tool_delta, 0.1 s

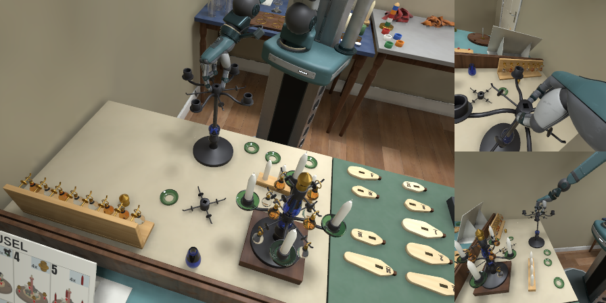R 4 497 721, 11 95 -30, -90 -3 -43, 13, tips 18 28 123, 15 65 125, 6 45 62. Base. Camera 785, 6 73 68, 100 -8 0

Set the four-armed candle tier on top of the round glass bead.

R503507503500500500487t501531488i506469487m500500500 B500500500
